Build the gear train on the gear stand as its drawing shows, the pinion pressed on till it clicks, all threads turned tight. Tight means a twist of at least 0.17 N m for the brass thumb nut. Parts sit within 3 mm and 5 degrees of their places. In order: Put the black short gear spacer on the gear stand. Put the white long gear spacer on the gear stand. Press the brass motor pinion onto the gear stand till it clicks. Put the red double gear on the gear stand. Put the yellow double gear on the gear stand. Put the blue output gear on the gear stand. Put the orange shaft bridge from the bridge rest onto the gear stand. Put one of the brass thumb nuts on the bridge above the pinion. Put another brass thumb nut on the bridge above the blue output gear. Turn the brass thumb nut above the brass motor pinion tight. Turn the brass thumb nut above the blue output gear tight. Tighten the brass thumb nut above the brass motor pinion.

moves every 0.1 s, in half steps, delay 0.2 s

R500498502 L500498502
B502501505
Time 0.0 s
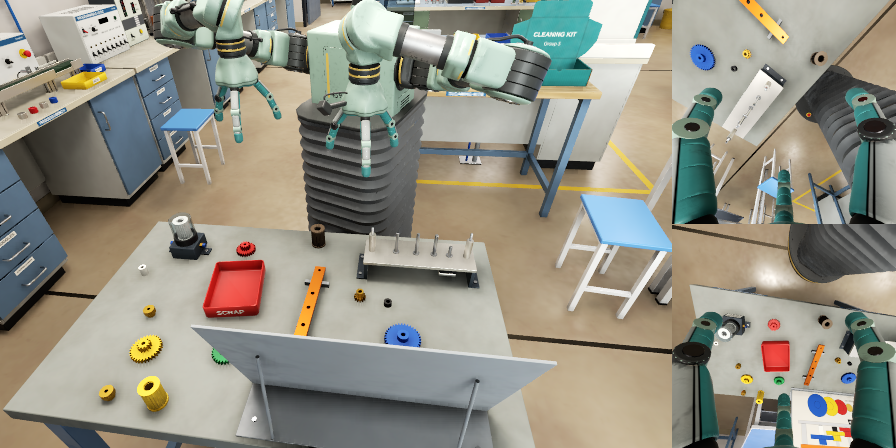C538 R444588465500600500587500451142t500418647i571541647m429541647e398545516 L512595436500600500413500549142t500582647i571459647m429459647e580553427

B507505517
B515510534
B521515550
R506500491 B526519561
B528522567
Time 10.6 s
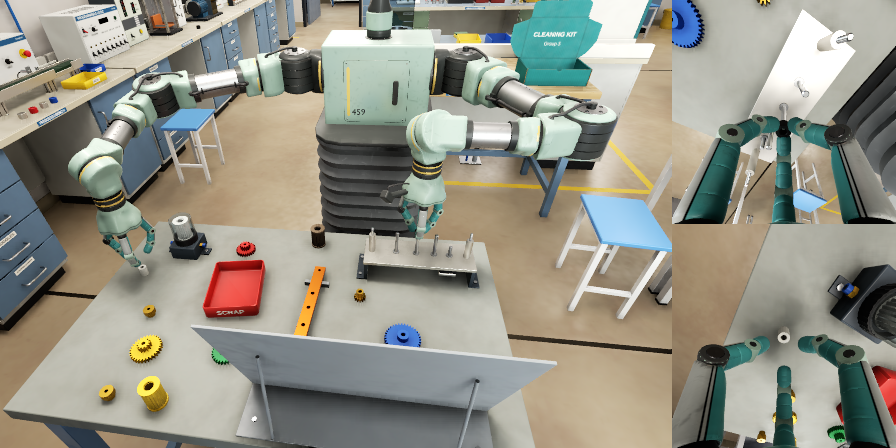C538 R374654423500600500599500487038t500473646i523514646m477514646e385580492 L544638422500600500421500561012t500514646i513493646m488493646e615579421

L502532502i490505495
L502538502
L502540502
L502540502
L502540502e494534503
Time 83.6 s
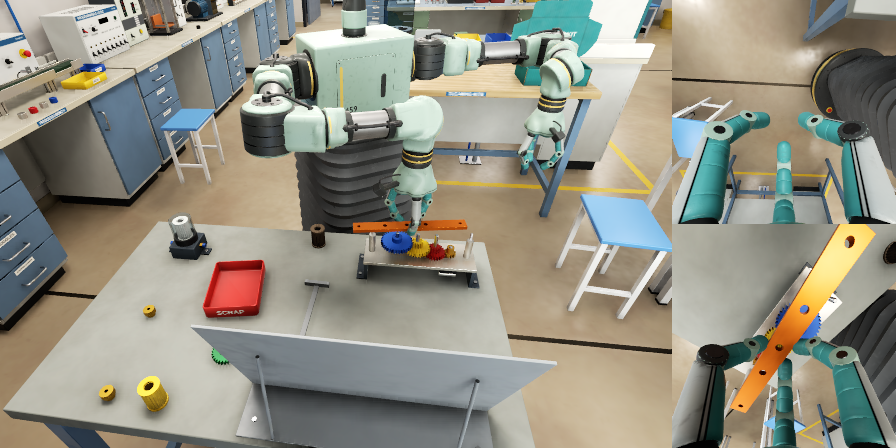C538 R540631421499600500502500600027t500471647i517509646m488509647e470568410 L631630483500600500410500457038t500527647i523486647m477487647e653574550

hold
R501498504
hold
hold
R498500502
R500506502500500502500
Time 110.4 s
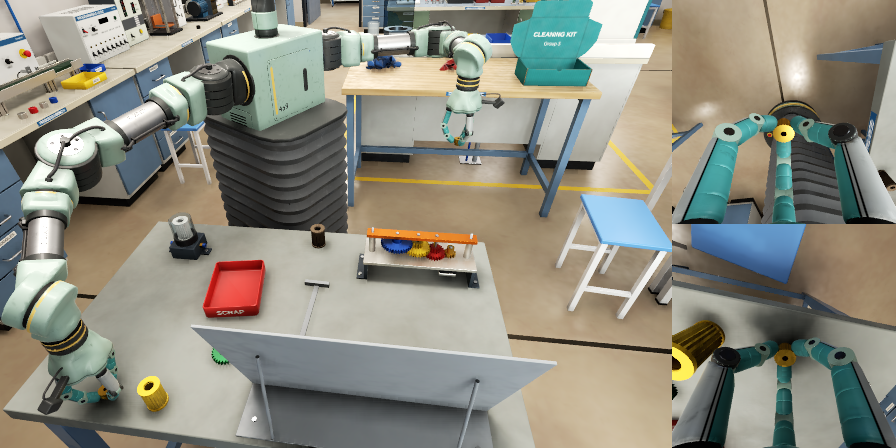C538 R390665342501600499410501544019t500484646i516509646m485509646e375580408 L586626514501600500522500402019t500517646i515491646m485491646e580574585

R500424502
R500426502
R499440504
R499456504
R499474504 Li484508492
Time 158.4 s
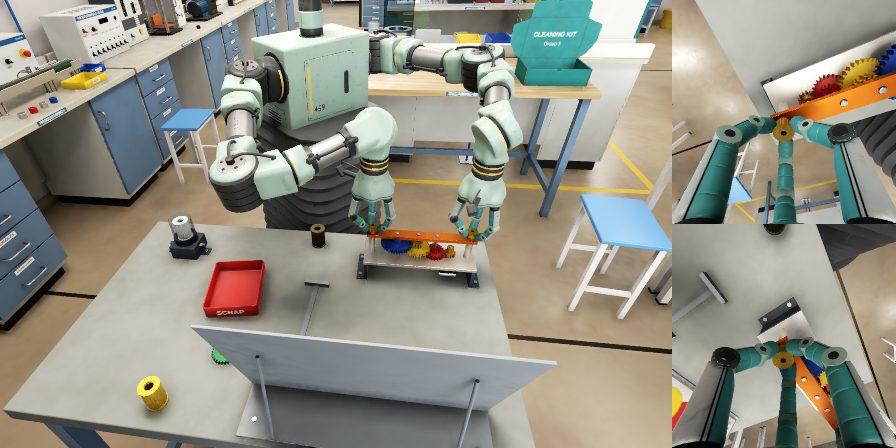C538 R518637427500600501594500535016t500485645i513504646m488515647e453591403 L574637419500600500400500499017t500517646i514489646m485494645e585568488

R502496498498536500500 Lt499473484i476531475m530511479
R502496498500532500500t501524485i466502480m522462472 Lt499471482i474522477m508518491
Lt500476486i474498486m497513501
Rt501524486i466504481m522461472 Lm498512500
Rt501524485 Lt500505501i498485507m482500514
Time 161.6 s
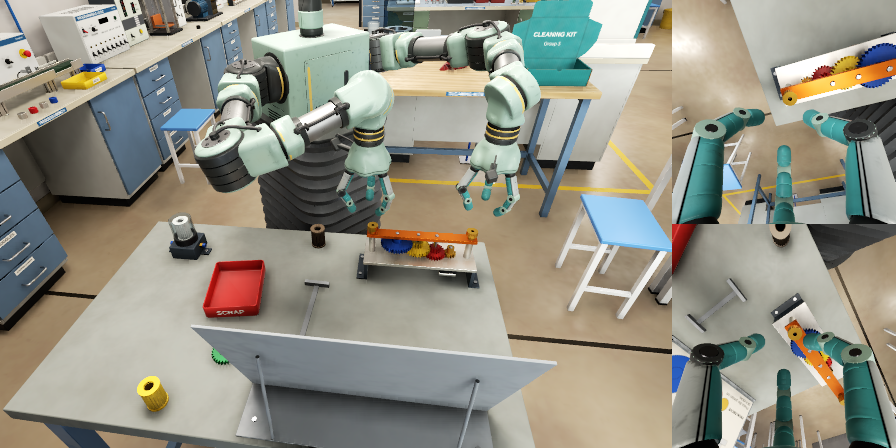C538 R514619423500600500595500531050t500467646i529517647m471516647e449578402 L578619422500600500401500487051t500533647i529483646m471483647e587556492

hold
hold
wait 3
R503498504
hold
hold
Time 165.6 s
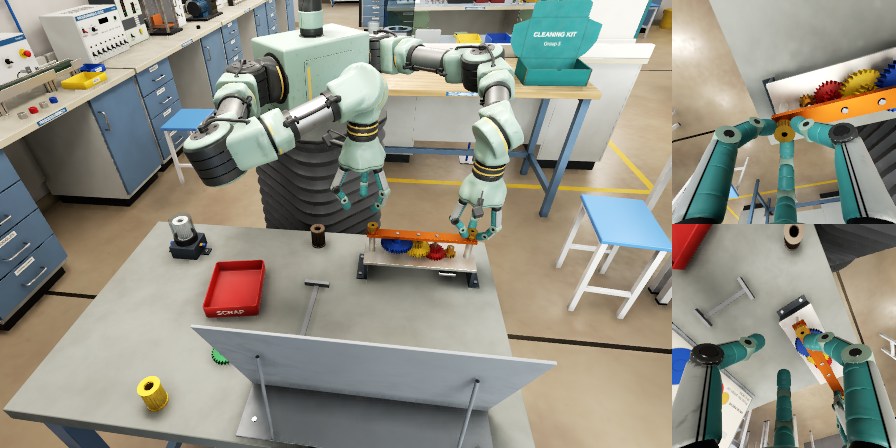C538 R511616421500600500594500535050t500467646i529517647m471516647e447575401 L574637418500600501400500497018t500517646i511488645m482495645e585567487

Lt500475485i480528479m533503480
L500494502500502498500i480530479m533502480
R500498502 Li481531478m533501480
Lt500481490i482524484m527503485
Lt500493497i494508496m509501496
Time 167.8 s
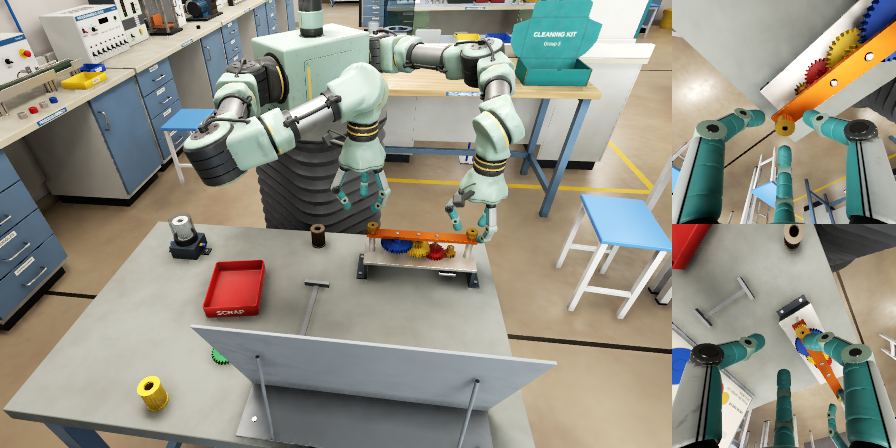C538 R511616421500600500594500535050t500467646i529517647m471516647e447575401 L574634418500600500405500532050t500533646i528483646m471484646e584564488

L529430525500478500500e516472521
L531444527500480500500e516476521
L527462524500486500500
L520474519500490500500
hold
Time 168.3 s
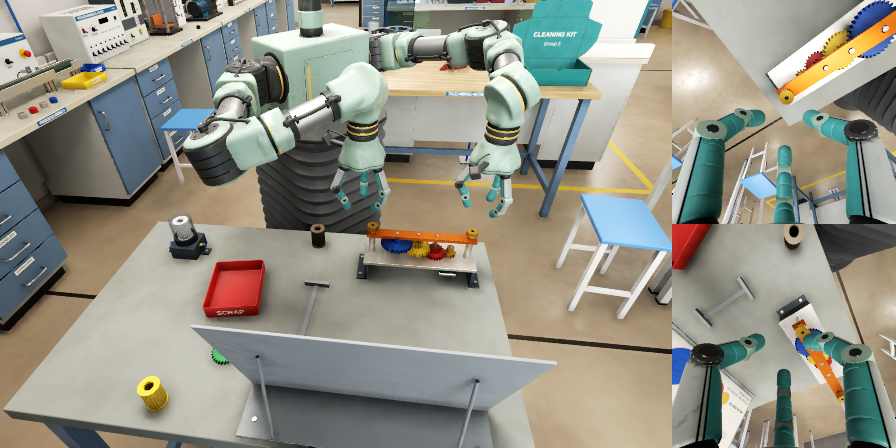C538 R511616421500600500594500535050t500467646i529517647m471516647e447575401 L578619422500600500402500520050t500533646i528483646m471484646e587556492

hold
hold
hold
hold
hold
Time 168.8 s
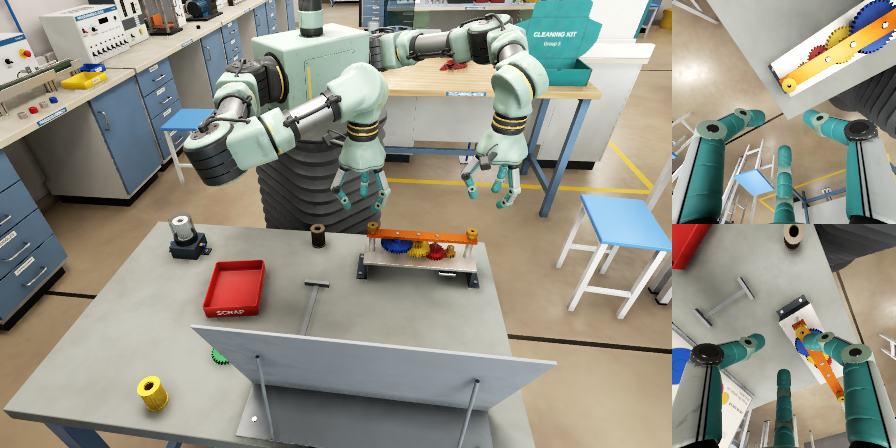C538 R511616421500600500594500535050t500467646i529517647m471516647e447575401 L581616424500600500401500515050t500533646i528483646m471484646e589553494

hold
hold
hold
hold
hold
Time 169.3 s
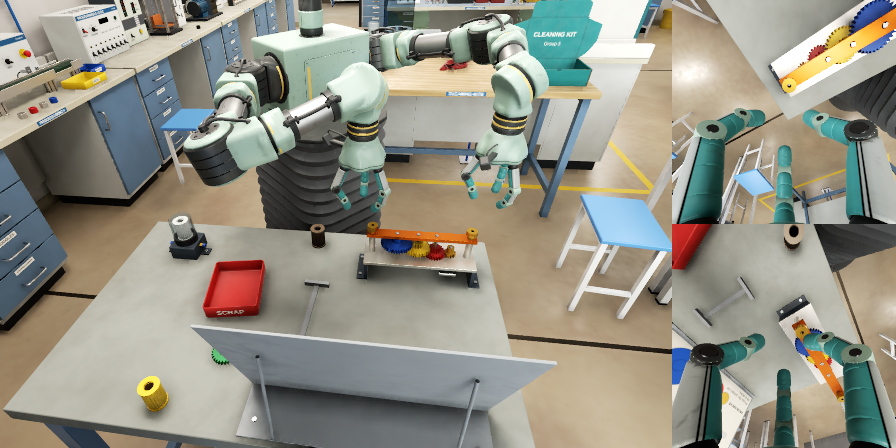C538 R511616421500600500594500535050t500467646i529517647m471516647e447575401 L581616424500600500401500515050t500533646i528483646m471484646e589553494

done
